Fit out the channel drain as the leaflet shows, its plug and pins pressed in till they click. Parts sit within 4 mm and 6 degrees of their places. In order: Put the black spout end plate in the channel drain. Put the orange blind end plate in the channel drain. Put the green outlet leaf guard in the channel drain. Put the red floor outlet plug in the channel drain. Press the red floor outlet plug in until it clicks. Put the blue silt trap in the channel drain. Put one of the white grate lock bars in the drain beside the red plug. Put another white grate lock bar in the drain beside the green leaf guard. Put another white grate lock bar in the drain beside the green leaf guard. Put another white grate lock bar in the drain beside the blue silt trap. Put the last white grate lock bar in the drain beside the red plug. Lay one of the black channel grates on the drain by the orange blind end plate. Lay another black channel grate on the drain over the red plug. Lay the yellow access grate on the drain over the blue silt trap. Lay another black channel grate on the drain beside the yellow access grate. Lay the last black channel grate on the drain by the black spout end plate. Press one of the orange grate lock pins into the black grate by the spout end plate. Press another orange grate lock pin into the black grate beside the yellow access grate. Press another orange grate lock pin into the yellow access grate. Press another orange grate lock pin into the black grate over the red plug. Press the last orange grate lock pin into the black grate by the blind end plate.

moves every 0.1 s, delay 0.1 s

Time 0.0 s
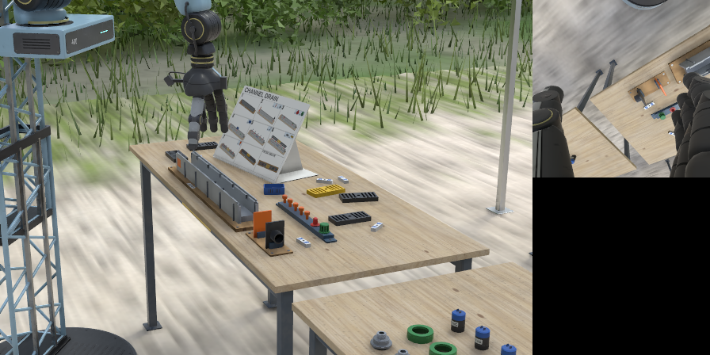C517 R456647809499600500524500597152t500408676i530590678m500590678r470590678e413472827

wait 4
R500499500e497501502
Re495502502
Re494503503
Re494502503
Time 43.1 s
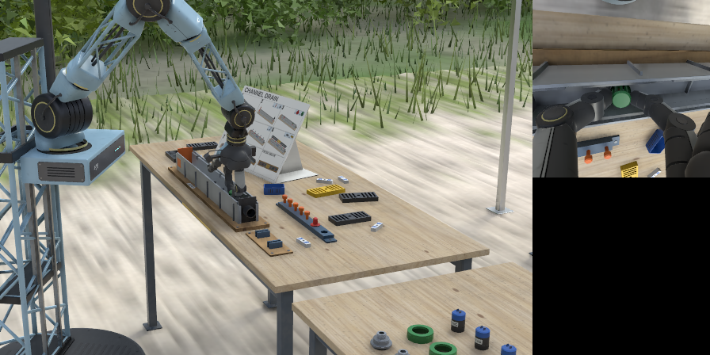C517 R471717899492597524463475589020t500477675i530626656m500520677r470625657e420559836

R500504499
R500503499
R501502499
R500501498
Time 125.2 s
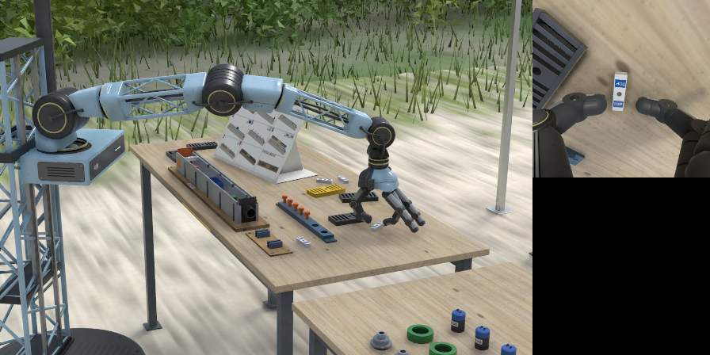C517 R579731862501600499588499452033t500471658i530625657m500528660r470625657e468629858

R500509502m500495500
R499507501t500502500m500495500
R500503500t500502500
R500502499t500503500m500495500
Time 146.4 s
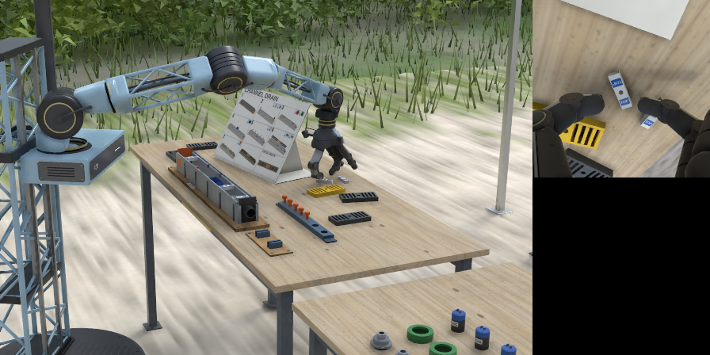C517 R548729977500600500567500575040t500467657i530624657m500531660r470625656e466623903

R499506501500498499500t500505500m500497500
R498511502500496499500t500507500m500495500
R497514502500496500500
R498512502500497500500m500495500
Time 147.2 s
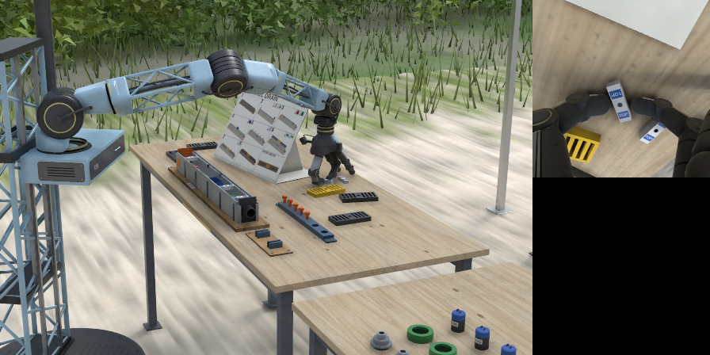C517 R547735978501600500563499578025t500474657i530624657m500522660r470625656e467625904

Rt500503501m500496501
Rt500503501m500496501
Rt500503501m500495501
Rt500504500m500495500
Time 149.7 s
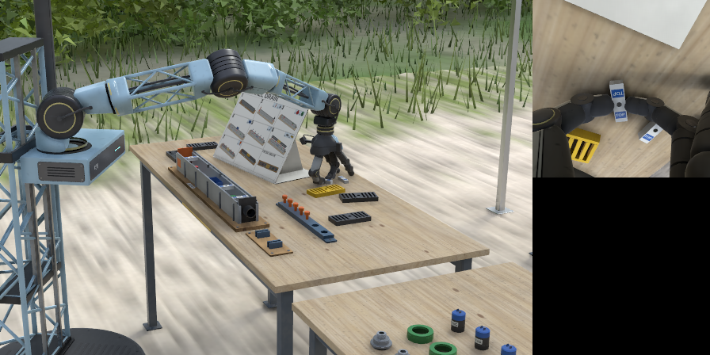C517 R547735978501600501563499578011t500479657i530620661m500514660r470620660e467625904

hold
hold
hold
R507493495i500507494r500504496
R513484488i500510491
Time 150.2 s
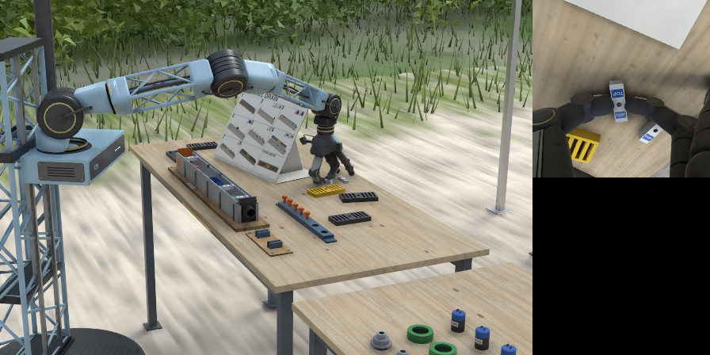C517 R547735978501600501563499578011t500479657i530619662m500514660r470621660e467625904

R515475470i500509492
R506472455i500502498r500502499e500475463
R490472452i500497503e495461451
R472474460e490453452
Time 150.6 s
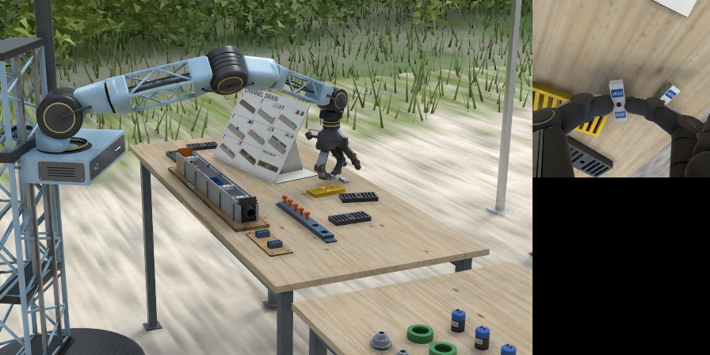C517 R552725965501600501563499578011t500479658i530626656m500514660r470626655e466616891

R458474468e484447456
R450472470e479445459
R445471471e474444462
R440470475500499501500e470446465
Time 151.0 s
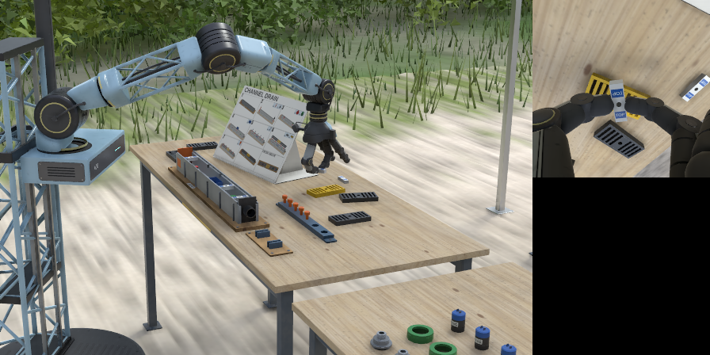C517 R535715952502600501563498578011t500479658i530623658m500514660r470626656e458594874

R438470479501495501500
R436471481503488501500
R436471483504482502500
R435472485505480502500e465467459
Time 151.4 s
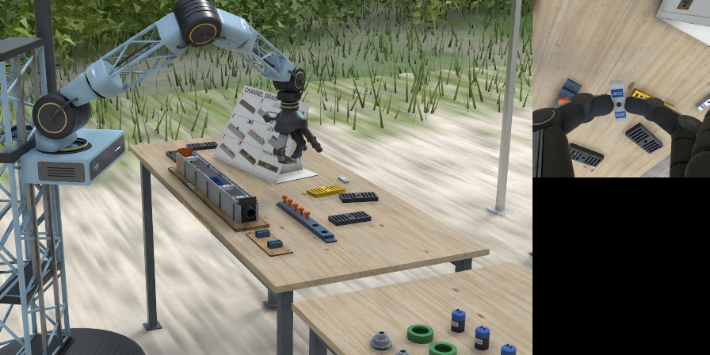C517 R510703943503600504554496584011t500479658i530623658m500514660r470626656e443573861

R434472488505480503500e465472460
R433474491505480503500e466476463
R433476495505479503500e467479467
R432480498505479503500e471484470
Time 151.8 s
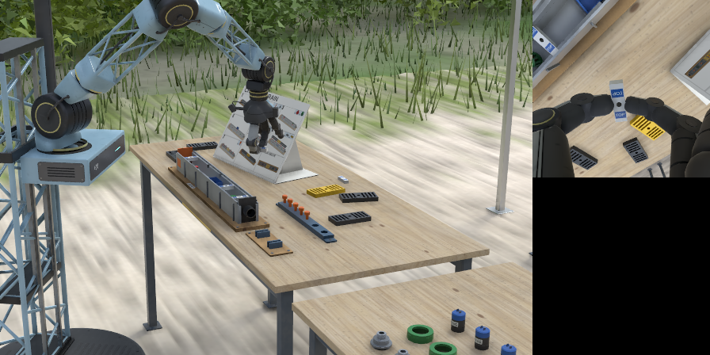C517 R484692938499599510528490595011t500479658i530623658m500514660r470626656e429562846

R433491503505479504500e480493475
R437509509505480505500e497505483
R449530513504480505500e518520490
R469549512504480505500
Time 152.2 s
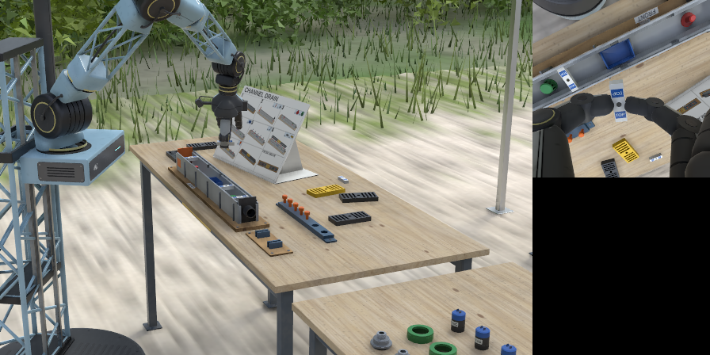C517 R458692939492599515501485599011t500479658i530623658m500514660r470626656e425562839

R486555509504482504500
R496548504503488503500
R498530502502493501500
R499513500
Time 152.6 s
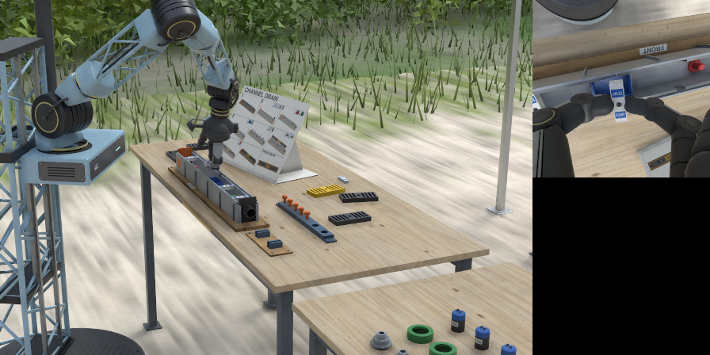C517 R452711942484597517481480596011t500479658i530623658m500514660r470626656e439576840

hold
hold
hold
R500500500
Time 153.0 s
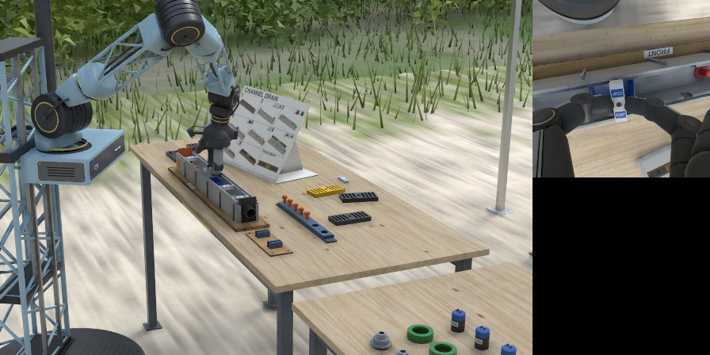C517 R452713942484597517479480596011t500479658i530623658m500514660r470626656e439576840

R500502501500501501500
R501504501
R502505502500501501500
R502505501500500501500
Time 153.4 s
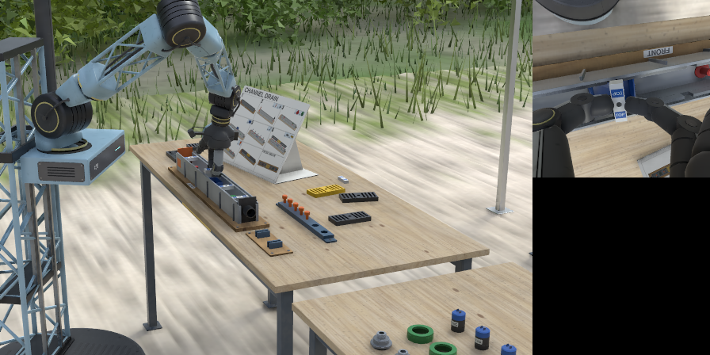C517 R452714942483597517480479596011t500479658i530623658m500514660r470626656e440577840

R501504501500500500500
R501504500501500498500
R500503499502500495500e496495500
R499503499503500493500
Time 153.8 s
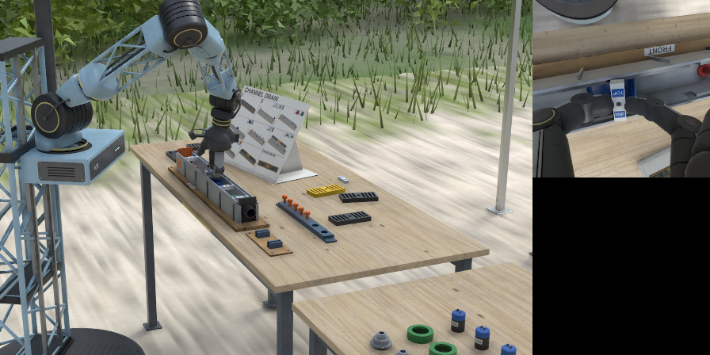C517 R453716943484597518480479596011t500479658i530623658m500513660r470626656e441578841

R499502498503500493500
R500500498
R500501497499500497500
R500503498496500497500
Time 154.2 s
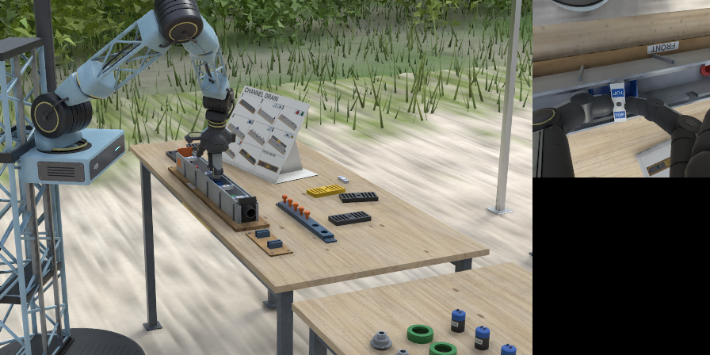C517 R453717942492597521478478595012t500479658i530623658m500514660r470626656e438574842

R499504501493500497500
R499505501492500498500
R500505500494500498500
R500504500497500498500
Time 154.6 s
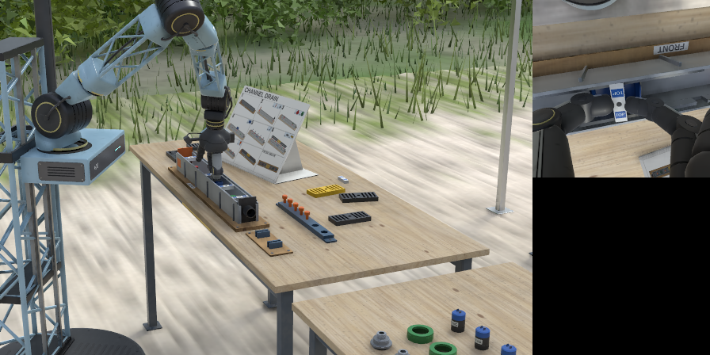C517 R453719942495599512478487597011t500479658i530623658m500514660r470626656e438570852

R500503500
hold
hold
Rm500493497
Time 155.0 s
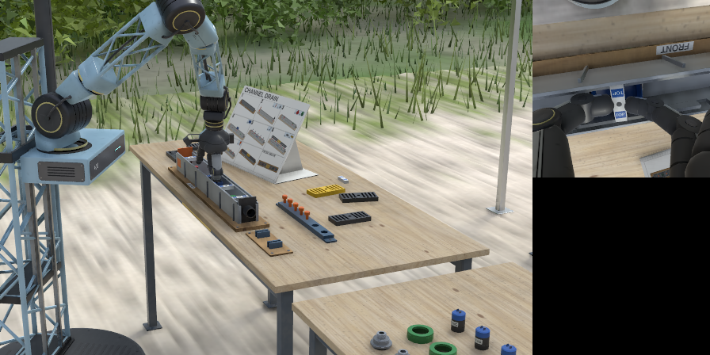C517 R453719942496599511477489597011t500479657i530623658m500514660r470626656e439570853

Rt500501500m500497499
Rt500499500m500499500
Rm500501500
Rt500499500
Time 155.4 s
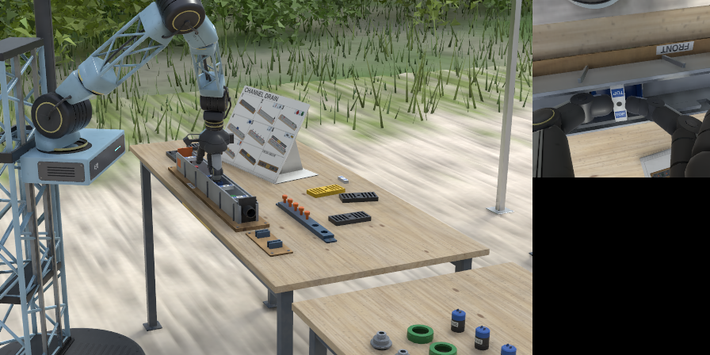C517 R453719942496599511477489597013t500478658i530623658m500515661r470626656e439570853

R500497500t500499500m500501499
R499486500t500498500m500502499
R499473500t500493500m500507499
R500467499t500490500i500501499m500511500e481485488
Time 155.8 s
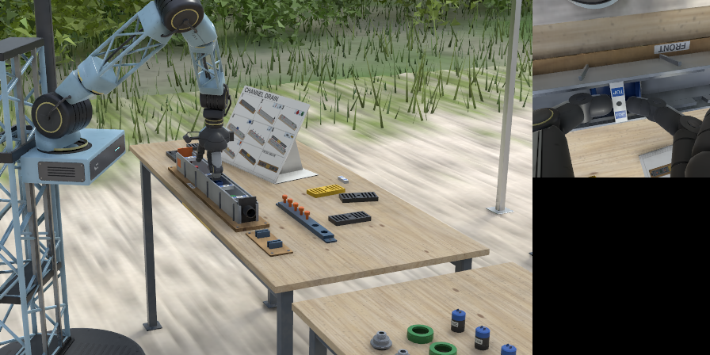C517 R453716942496599511478488597016t500477658i530623658m500517660r470626656e437568853

R500469500t500489500m500513500e483488488
R500481500t500493501e490494492
Rt500497500r500499501e497498497
Rt500501500i500502498
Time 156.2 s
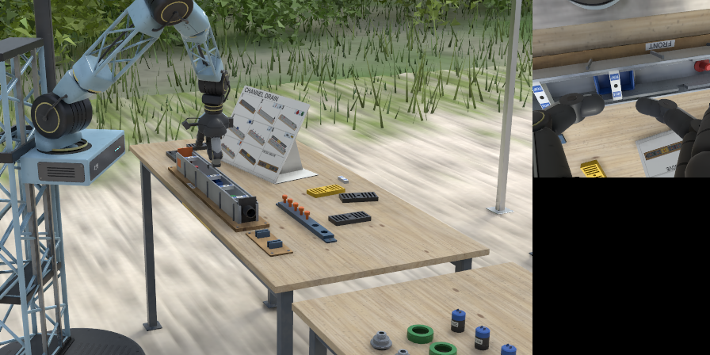C517 R452706942496599511478488597040t500466658i530623659m500530660r470625656e431563848

Rt500501500
hold
Ri500503497 B504500500
B515500500
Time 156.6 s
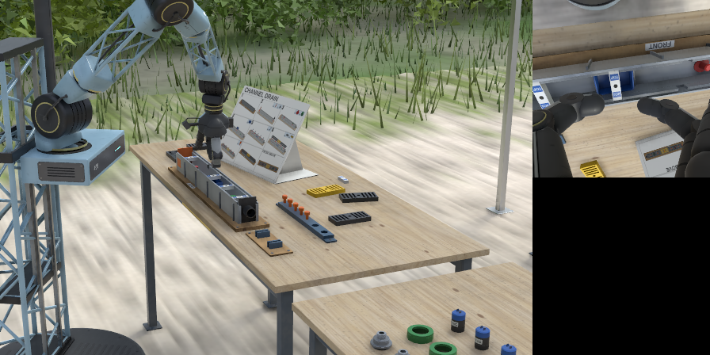C517 R453706942496599511478488597040t500467658i530622659m500530660r470625657e431563848

R501500499 B527500502
B531500507
Ri500504496 B522501510
hold
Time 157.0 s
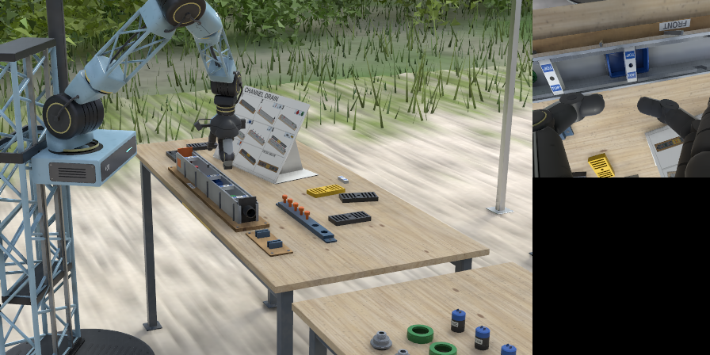C517 R464706939496599511479488597040t500467658i530622659m500530660r470625657e439563845

hold
hold
hold
hold
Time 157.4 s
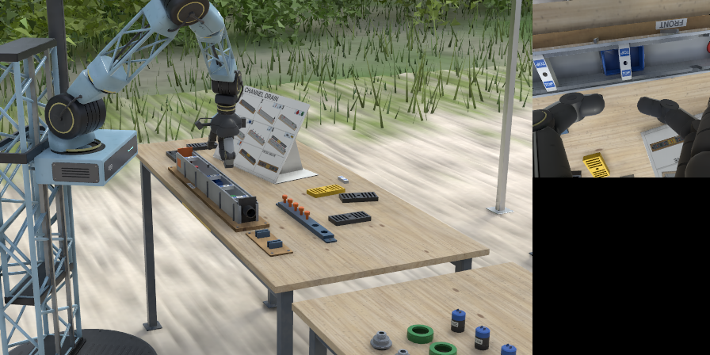C517 R463706941496599511477488597040t500467658i530622659m500530660r470625657e442563847

hold
hold
hold
hold
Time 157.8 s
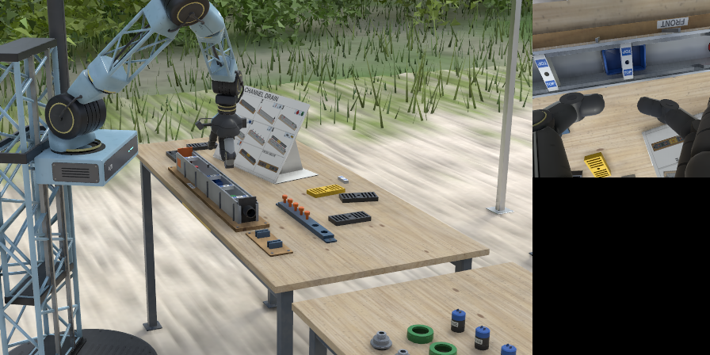C517 R463706941496599511478488597040t500467658i530622659m500530660r470625657e442563847

R506490499t500502500i500503498m500498500 B500500500
R515482498500501500500t500503499i500502498m500495498r500499501
R534484496500505500500t500502500i500502498m500499500r500500499
R550495494499509500500t500503499i500499500m500496499r500499500e511513495
R562505494499515500500t500500501i500501499m500501501r500501499e518517502
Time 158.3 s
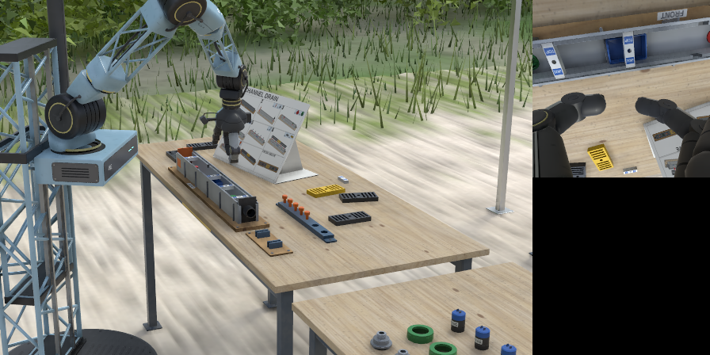C517 R472701939497599511482488598035t500469657i530624657m500528659r470623659e442565844

R564508495498521500500r500505496e519516510
R564509498498524499500r500505496e520515517
R565509503498525499500e521517521
R565509507498524499500e523519525
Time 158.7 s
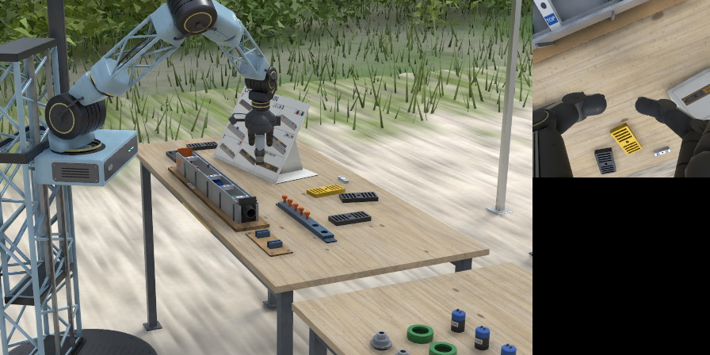C517 R498704938499600509510491599035t500469658i530625657m500528660r470625657e451572849

R565508511498524499500e524521530
R563508517498524499500e525523535
R562508522498525499500e525526539
R560508528498525499500e525529543
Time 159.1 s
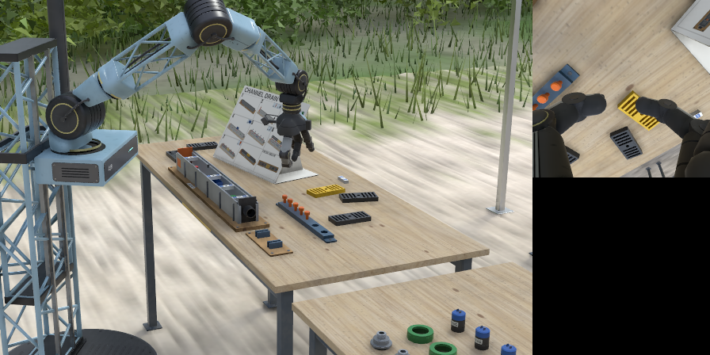C517 R523707943501600507542494590035t500469658i530625657m500528660r470623658e461583862

R557509533498524499500
R553511538498524499500
R550512542498524499500
R544514543499523499500
